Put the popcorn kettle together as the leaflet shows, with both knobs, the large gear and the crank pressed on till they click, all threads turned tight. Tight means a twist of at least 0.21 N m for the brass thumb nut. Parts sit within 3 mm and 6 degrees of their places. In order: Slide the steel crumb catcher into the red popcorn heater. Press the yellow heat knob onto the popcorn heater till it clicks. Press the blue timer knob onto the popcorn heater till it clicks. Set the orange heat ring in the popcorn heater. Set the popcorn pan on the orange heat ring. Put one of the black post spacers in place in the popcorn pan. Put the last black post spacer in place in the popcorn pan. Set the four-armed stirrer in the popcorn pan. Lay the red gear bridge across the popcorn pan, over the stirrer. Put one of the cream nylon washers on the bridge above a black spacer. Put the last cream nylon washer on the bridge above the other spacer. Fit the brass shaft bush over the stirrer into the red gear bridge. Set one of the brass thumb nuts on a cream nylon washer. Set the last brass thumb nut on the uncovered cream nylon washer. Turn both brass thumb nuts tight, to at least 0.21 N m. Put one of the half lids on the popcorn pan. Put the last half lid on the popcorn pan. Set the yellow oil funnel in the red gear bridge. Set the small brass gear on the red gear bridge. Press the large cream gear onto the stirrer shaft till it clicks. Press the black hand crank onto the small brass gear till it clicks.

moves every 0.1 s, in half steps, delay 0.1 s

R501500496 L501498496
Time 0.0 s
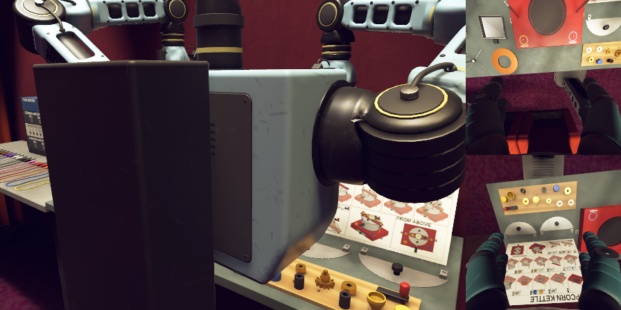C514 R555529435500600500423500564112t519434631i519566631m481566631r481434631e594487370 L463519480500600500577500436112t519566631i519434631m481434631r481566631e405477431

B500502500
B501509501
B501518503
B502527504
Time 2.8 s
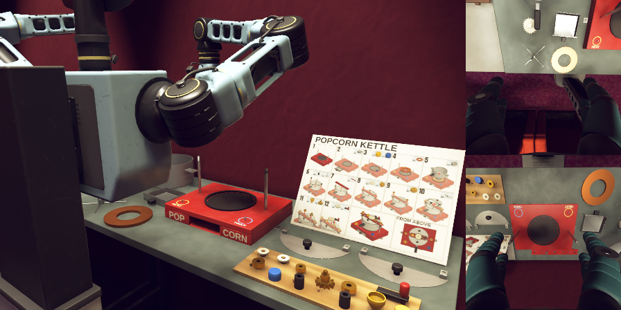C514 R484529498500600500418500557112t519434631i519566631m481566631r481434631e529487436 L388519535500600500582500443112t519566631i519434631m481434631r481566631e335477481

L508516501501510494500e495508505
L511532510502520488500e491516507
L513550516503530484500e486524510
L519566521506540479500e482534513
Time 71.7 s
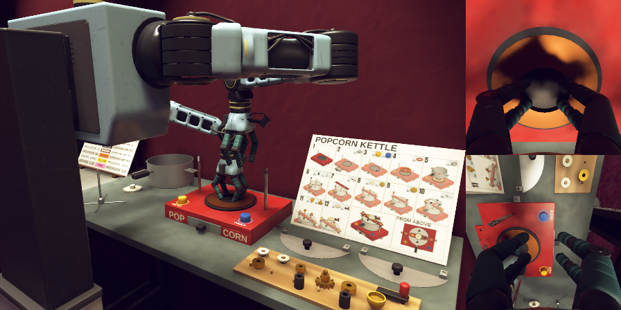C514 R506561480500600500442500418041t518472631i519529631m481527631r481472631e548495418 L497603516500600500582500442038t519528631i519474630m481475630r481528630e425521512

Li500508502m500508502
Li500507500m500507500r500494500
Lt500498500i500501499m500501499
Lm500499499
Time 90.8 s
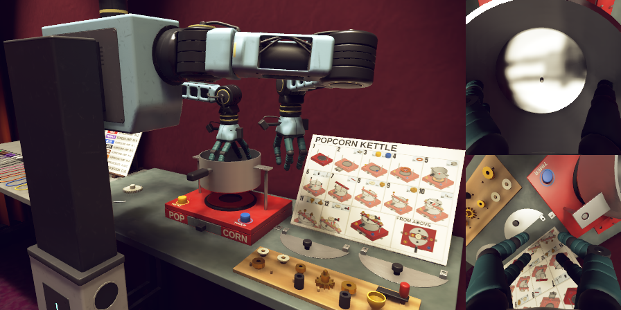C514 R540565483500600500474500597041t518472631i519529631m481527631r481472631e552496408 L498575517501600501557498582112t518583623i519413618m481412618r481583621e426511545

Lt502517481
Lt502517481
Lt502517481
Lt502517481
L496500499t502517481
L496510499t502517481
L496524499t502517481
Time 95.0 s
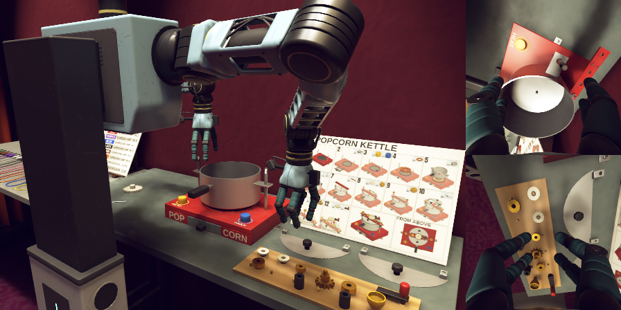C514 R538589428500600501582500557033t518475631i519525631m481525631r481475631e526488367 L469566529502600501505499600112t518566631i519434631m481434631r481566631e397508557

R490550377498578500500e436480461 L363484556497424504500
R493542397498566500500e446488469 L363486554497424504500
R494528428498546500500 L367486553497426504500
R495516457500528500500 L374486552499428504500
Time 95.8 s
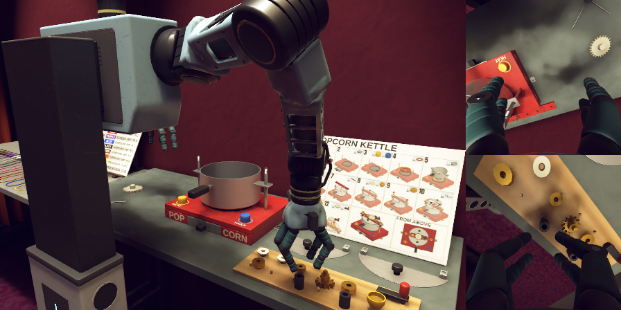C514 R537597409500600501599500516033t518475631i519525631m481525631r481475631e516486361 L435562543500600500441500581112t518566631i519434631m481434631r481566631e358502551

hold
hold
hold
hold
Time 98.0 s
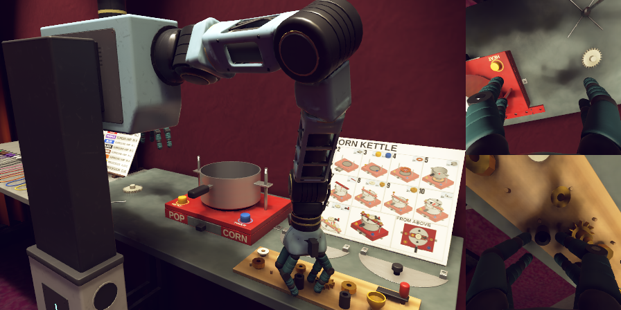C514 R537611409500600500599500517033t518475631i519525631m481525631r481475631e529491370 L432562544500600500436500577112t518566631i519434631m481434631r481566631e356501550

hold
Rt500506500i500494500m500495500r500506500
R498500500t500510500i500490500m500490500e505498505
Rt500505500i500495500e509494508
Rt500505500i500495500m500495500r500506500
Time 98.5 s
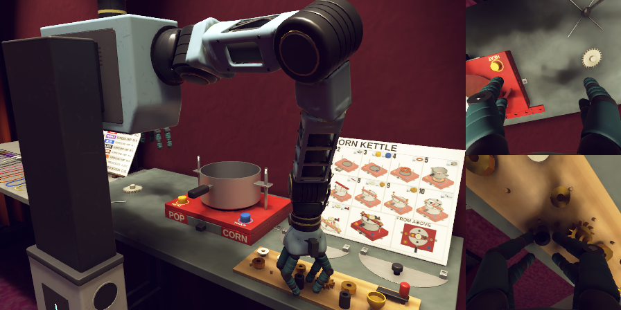C514 R538611409501600500598499517020t518482631i519518631m481517631r481480631e530490370 L432562544500600500436500577112t518566631i519434631m481434631r481566631e356501550

Rt500501500i500499500m500499500r500502500
Rt500505499i500493498m500495499r500506498e509492508
Rt500506498i500490497m500493497r500508497
Rt500505498i500492497m500495498r500506498
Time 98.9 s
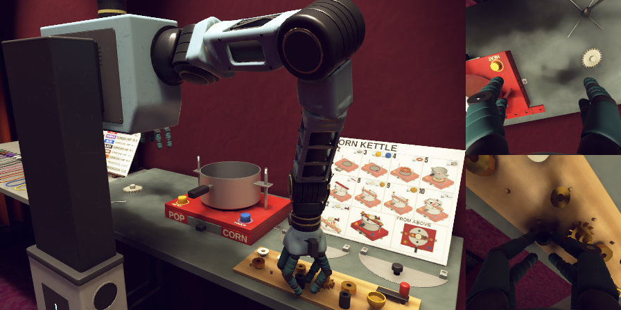C514 R537611409501600500598499517017t518484631i519517631m481513630r481486630e531490372 L432562544500600500436500577112t518566631i519434631m481434631r481566631e356501550

Rt500506498i500491497m500495498r500505498
R498496500
R498476500i500490497
R497456504500498500500t500506498r500502500
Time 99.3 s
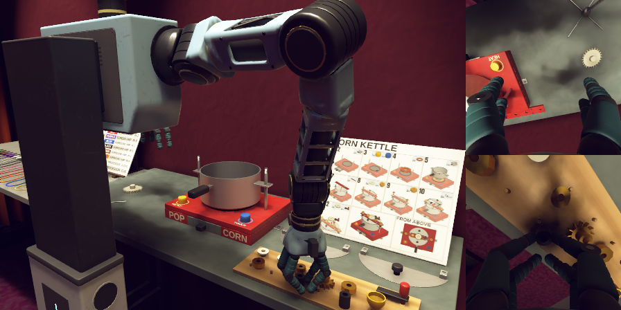C514 R538611409501600500598499517017t518484631i519517631m481509628r481490628e531489372 L432562544500600500436500577112t518566631i519434631m481434631r481566631e356501550

R496436512500494500500m500499500
R494426525500484500500t500507497i500489496m500498499r500502499
R491428551500470500500t500508498i500487496m500497499r500503499
R489436579500454500500t500509497i500485495m500495498r500504498
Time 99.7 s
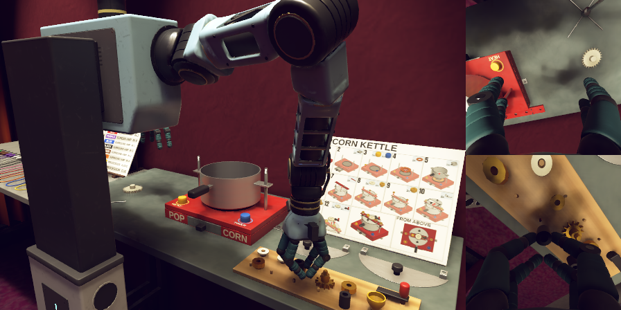C514 R537600412501600500597499524016t518484631i519517631m481507628r481492628e526484368 L431562544500600500436500577112t518566631i519434631m481434631r481566631e356501550

R483444605500438500500t500510497i500484494m500495498r500505498
R479448624500428500500t500511496i500483493m500494497r500505497
R474450633500420500500t500510496i500485493m500496498r500504498
R471450637500418500500t500509497i500486494m500498499r500503499
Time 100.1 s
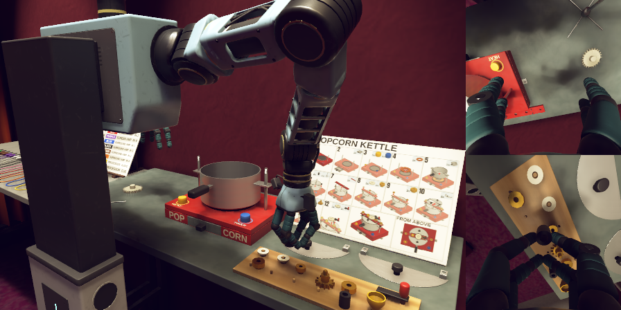C514 R535592429501600500583500555015t518485631i519516631m481506627r481493627e532486372 L432562544500600500436500577112t518566631i519434631m481434631r481566631e356501550

R465450638500416500500t500508497i500487495r500502499
R463450636500414500500i500486495
R457450635500414500500
R455450634502414500500
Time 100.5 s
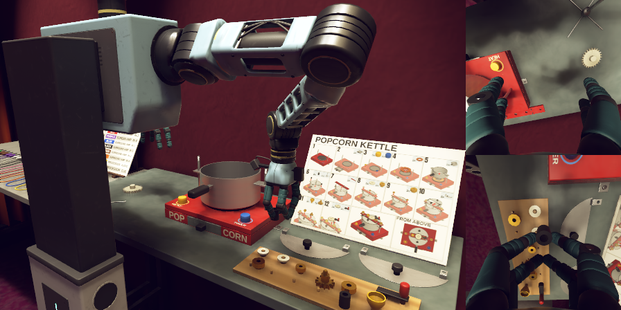C514 R528584453501600499546500589016t518485631i519516631m481506627r481493627e542495384 L432562544500600500436500577112t518566631i519434631m481434631r481566631e356501550

R451450634502414500500
R448448631502414500500t500509497i500485494m500497499r500504499e549546632
R442448628500414500500e543536643
R438448628500414500500
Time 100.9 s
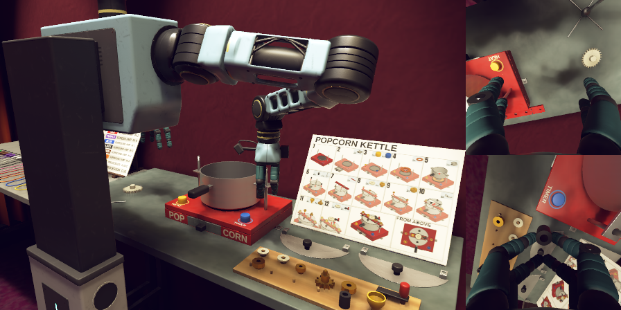C514 R522577471501600500508500600016t518485631i519516631m481506628r481493628e550502403 L432562544500600500436500577112t518566631i519434631m481434631r481566631e356501550

R435452625500414500500
R432454627500412500500t500508497i500486495m500497499r500502499
R427460624500412500500
R423466623502410502500i500487495m500498499r500501499
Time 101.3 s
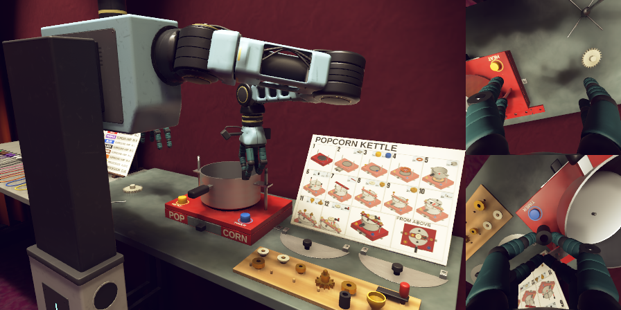C514 R510569493501600499457501590016t518485631i519516631m481506628r481493628e553506427 L431562545500600500436500577112t518566631i519434631m481434631r481566631e356501550

R417472622502412502500
R413476619502410500500m500499499e455496649
R410476617502412500500
R408476614502412500500i500486495m500498499r500502499
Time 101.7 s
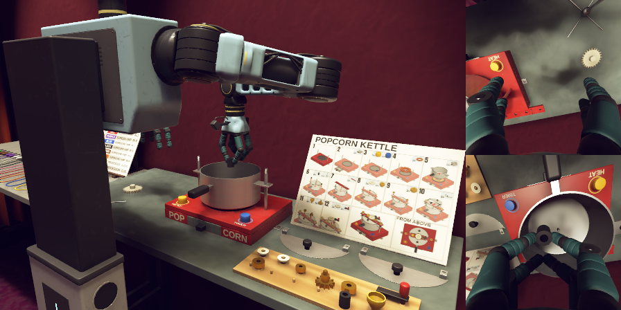C514 R499566509500600499424501565016t518485631i519516631m481507628r481493628e547506450 L431562545500600500436500577112t518566631i519434631m481434631r481566631e356501550

R404476612502412500500m500497499r500503499
R401478609502412500500t500509497i500485494
R399478605502414500500
R401482597502418502500
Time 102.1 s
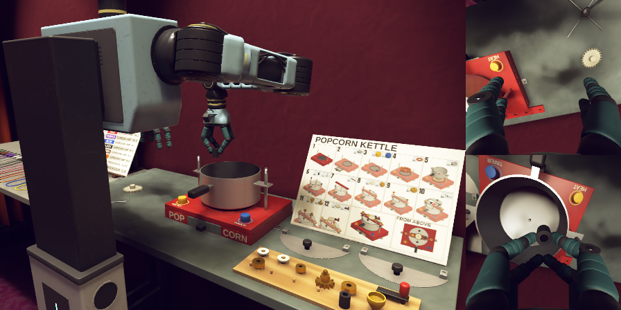C514 R484563527501600499403501523016t518485631i519516631m481506628r481493628e534504470 L431562545500600500436500577112t518566631i519434631m481434631r481566631e355501550

R413490583504430503500
R426502567504442503500
R448518546504458501500t500508497i500486495m500498499r500502499e441502539
R467530529504474501500e460506524
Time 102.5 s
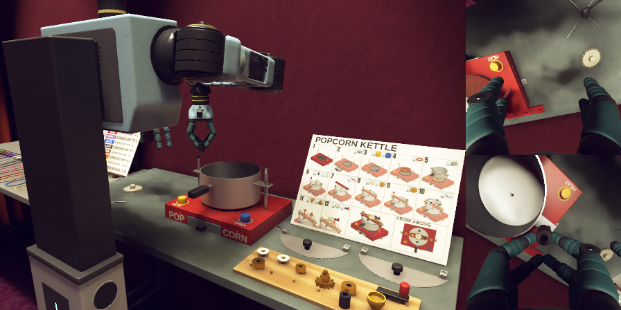C514 R471562539500600499401500489016t518485631i519516631m481506628r481493628e521504480 L431562545500600500436500577112t518566631i519434631m481434631r481566631e356501550

R486528514502486500500
R495518505502494500500
hold
Rt500505499i500490497m500502501r500498501
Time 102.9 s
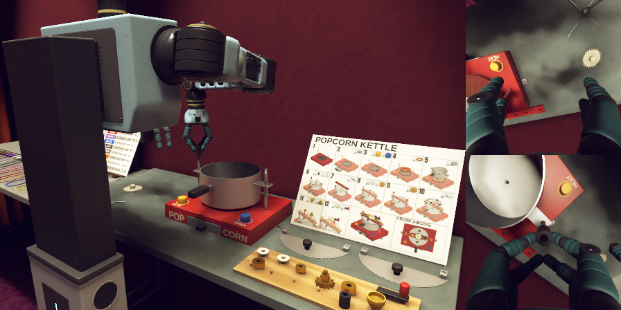C514 R469566541500600499401500483016t518485631i519516631m481506628r481493628e518505482 L431562545500600500436500577112t518566631i519434631m481434631r481566631e356501550

Rt500503499i500493498m500505502r500495502
hold
Ri500493498
hold
R503498496t500505499i500492498m500499500r500501500
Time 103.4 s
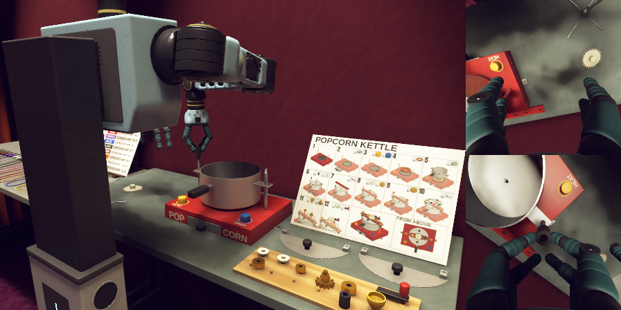C514 R469566541500600500401500483017t518484631i519517631m481511629r481488629e518505482 L431562545500600500436500577112t518566631i519434631m481434631r481566631e355501550

R503498494i500491497
Rm500498499
Rt500505498i500492497m500499499
Ri500493498m500501500r500499500
Rt500504499i500494498r500498500
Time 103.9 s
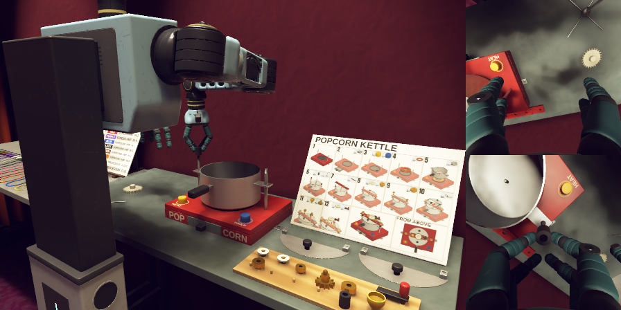C514 R469566541500600500401500483016t518484631i519517631m481509629r481490629e518505482 L431562545500600500436500577112t518566631i519434631m481434631r481566631e355501550

Rm500502501
Rt500504499i500493498r500499500
Rt500505498i500492497m500499500r500501500
R502498498m500499500r500501500
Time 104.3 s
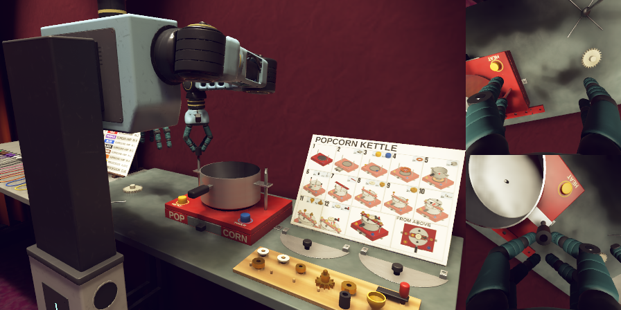C514 R469566541500600500401500483017t518484631i519517631m481511629r481488629e518505482 L431562545500600500436500577112t518566631i519434631m481434631r481566631e355501550

Ri500493498
R502504498
R500508498
R500514498i500492497
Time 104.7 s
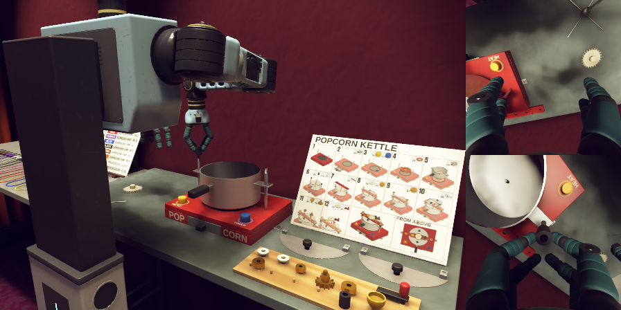C514 R470566541500600500401500483017t518484631i519517631m481510629r481489629e518505482 L431562545500600500436500577112t518566631i519434631m481434631r481566631e355501550

R500512498
hold
hold
hold
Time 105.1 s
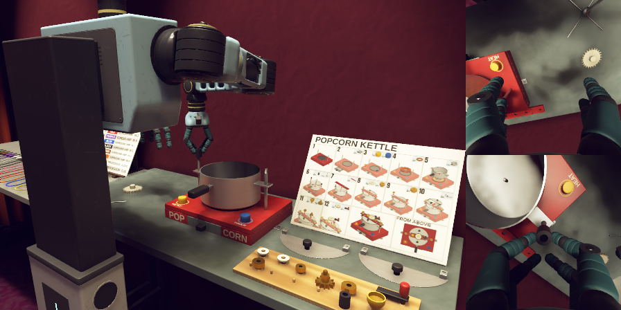C514 R470568541500600500401500483017t518484631i519517631m481510629r481489629e518506482 L431562545500600500436500577112t518566631i519434631m481434631r481566631e355501550

hold
R501508496
R501520496
R501534496
R501544496
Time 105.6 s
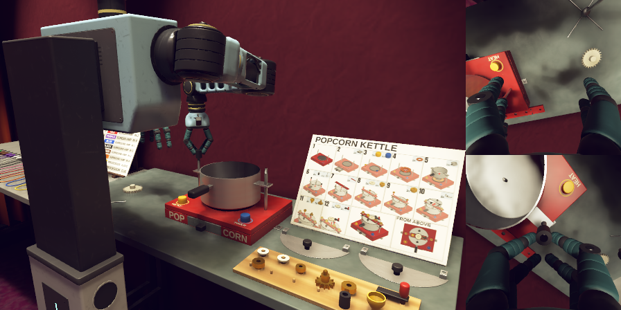C514 R470570541500600500401500483017t518484631i519517631m481510629r481489629e518507482 L431562545500600500436500577112t518566631i519434631m481434631r481566631e355501550

R501546496
R501546496
R501538496
R500528498
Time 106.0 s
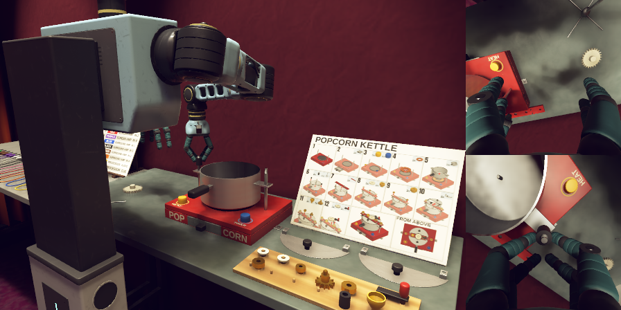C514 R470577541500600500401500483017t518484631i519517631m481510629r481489629e516510481 L431562545500600500436500577112t518566631i519434631m481434631r481566631e356501550

R501518496
hold
hold
hold
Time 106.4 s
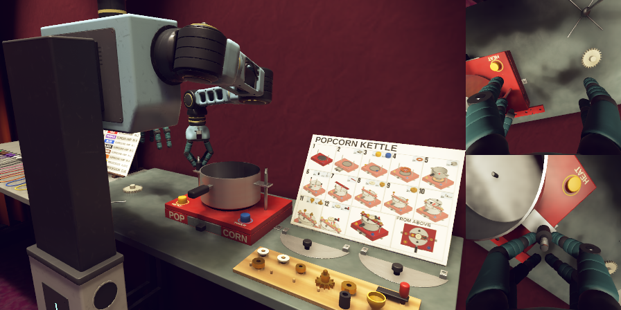C514 R469580541500600500401500483017t518484631i519517631m481510629r481489629e516511481 L431562545500600500436500577112t518566631i519434631m481434631r481566631e356501550

hold
Rt500502500i500496499
Rt500501500i500501500
Rt500498500i500502500m500502500r500498500
Rt500496500i500504500m500505500r500495500
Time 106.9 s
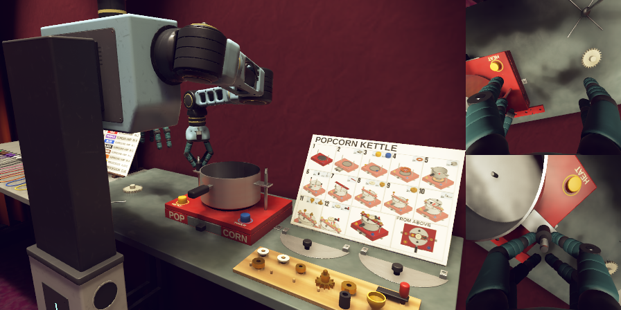C514 R469580541500600500401500483018t518483631i519518631m481510629r481489629e516511481 L431562545500600500436500577112t518566631i519434631m481434631r481566631e355501550

Rt500491500i500508500m500512501r500490501
Rm500512501r500489501
Ri500504499m500510501r500491501
Rt500499500i500501500m500506501
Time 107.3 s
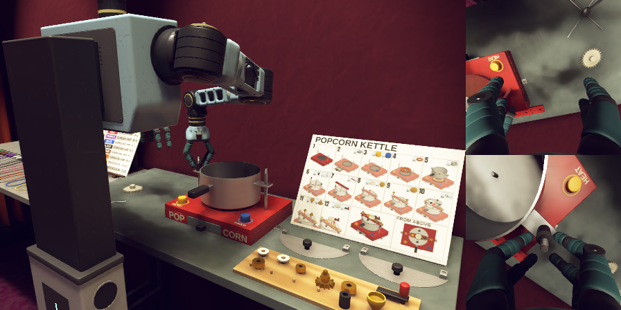C514 R470580541500600500401500483033t518475631i519525631m481520630r481480630e516511481 L431562545500600500436500577112t518566631i519434631m481434631r481566631e355501550

R500496498r500497501
R500478498
R501454496
R505432493500504500500
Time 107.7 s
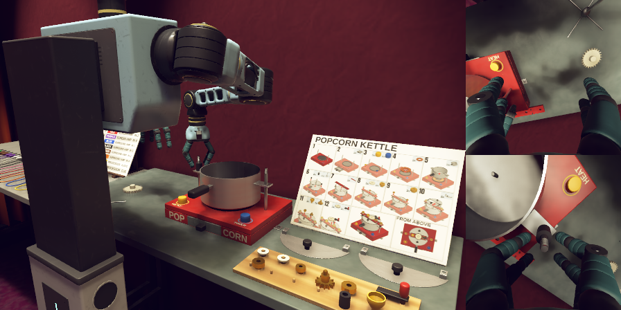C514 R469579541500600500401500483034t518475631i519525631m481524631r481475631e516510481 L431562545500600500436500577112t518566631i519434631m481434631r481566631e355501550

R511422486500510500500e523462498
R521430469500524500500
R534448453500540500500
R552470430500560500500
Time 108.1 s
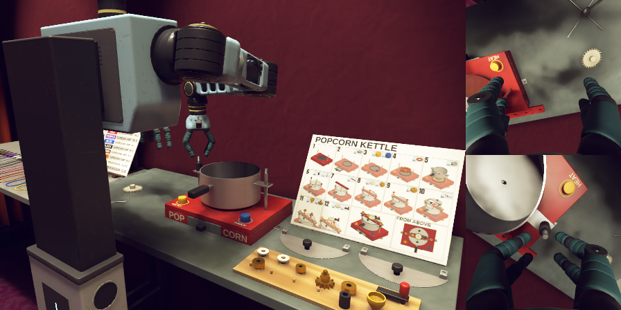C514 R471568539500600500401500490034t518475631i519525631m481524631r481475631e522505479 L431562545500600500436500577112t518566631i519434631m481434631r481566631e355501550

R570490408500578500500
R583504392500592500500
R587510381498602500500
R587514377498606500500e585508389
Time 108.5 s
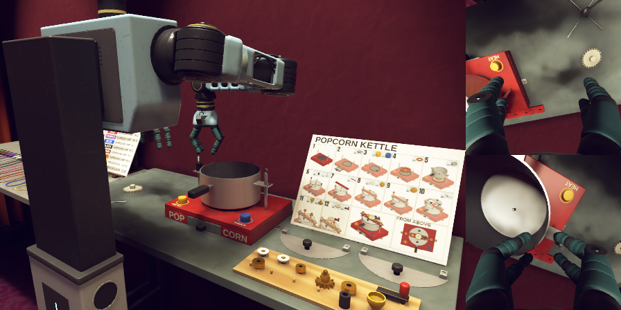C514 R483566524500600502407500536034t518475631i519525631m481524631r481475631e536506467 L431562545500600500436500577112t518566631i519434631m481434631r481566631e355501550

R588516375498608500500
R586518372498608500500
R584518370498608500500
R583516370498610500500
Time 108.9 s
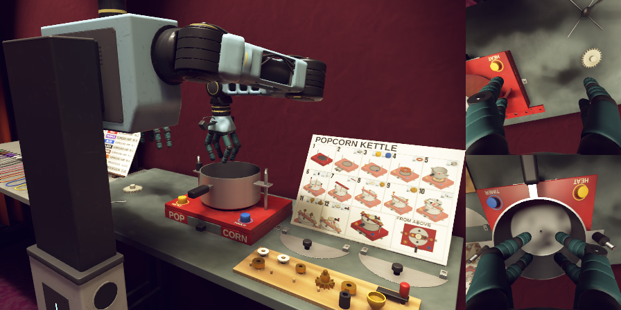C514 R495568508501600501435499576034t518475631i519525631m481524631r481475631e547507448 L431562545500600500436500577112t518566631i519434631m481434631r481566631e355501550

R581518367498610500500
R581520369498610500500
R579526367498608500500
R575530368498608500500
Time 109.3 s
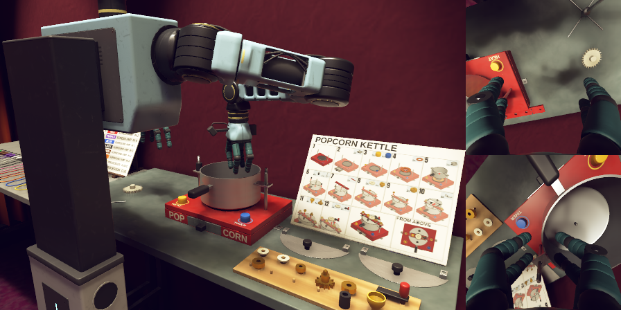C514 R508571488501600501486499599034t518475631i519525631m481524631r481475631e552507423 L431562545500600500436500577112t518566631i519434631m481434631r481566631e355501550

R573534368498606500500
R571534368498606500500
R569536367498606500500
R567536367498606500500
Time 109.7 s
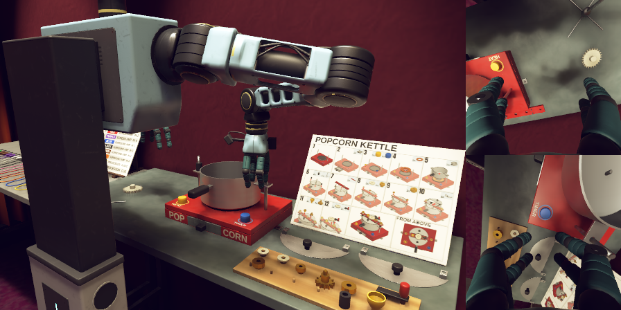C514 R520576469501600500542499591034t518475631i519525631m481524631r481475631e549501398 L431562544500600500436500577112t518566631i519434631m481434631r481566631e355501550

R565536367498604500500
R564534369498604500500e432436387
R563534367498604500500e425438400
R563534367500604500500
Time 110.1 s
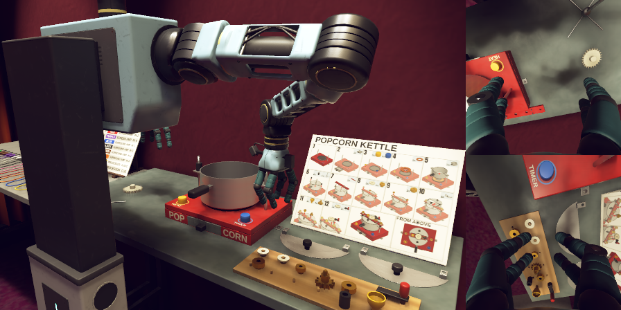C514 R530582449500600499584500555034t518475631i519525631m481524631r481475631e539491380 L431562544500600500436500577112t518566631i519434631m481434631r481566631e355501550

R559536366500604498500
R557536366500604498500
R555536363498604498500
R555534363498604500500e442470460
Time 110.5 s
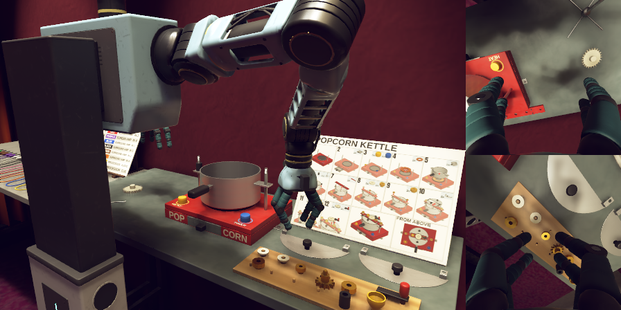C514 R541588426500600500600500496034t518475631i519525631m481524631r481475631e528483370 L431562544500600500436500577112t518566631i519434631m481434631r481566631e356501550

R553534363498604500500
R551534367500600498500
R545532374500594498500
R538526393500580498500
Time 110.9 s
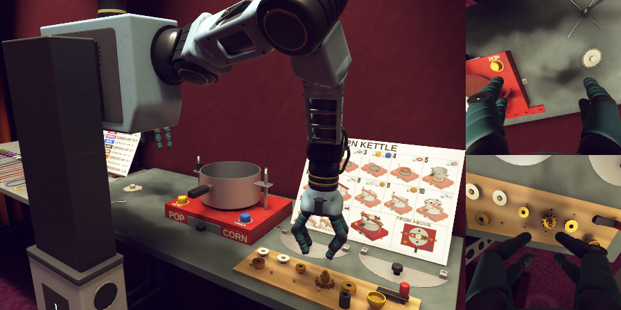C514 R549594406499600500583500445034t518475631i519525631m481524631r481475631e521480365 L432562544500600500436500577112t518566631i519434631m481434631r481566631e356501550

R529520414498562498500
R517512444498540498500
hold
hold
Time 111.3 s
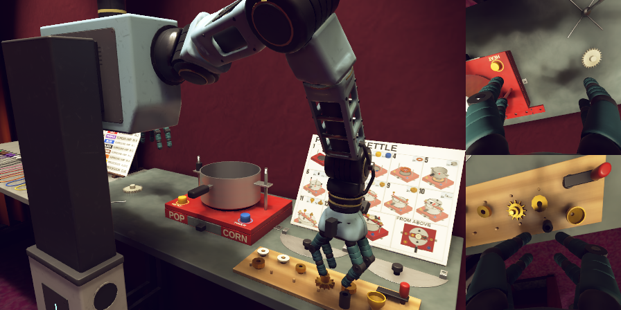C514 R553597395500600500566500425034t518475631i519525631m481524631r481475631e519480364 L432562544500600500436500577112t518566631i519434631m481434631r481566631e356501550

hold
hold
R500498500500500500500
hold
R498510500
